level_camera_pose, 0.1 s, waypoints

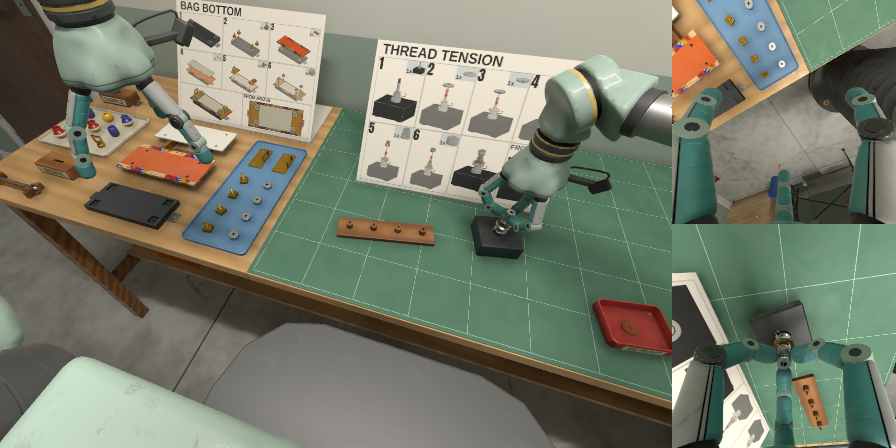R 321 449 390, 0 100 0, -83 0 -56, 20, tips 0 -18 132, 15 9 132, -16 9 133. L -250 262 361, 0 100 0, 95 0 -32, 142, tips 0 82 147, 71 -41 147, -71 -41 147. Base. Camera 1332, 0 77 64, 100 0 0
R580612348500600500417500444020t500500500i500500500m500500500 L438565340500600500595500468142t500500500i500500500m500500500 B500500500

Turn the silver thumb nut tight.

R580613348500600500447499415019t500501500i500499500
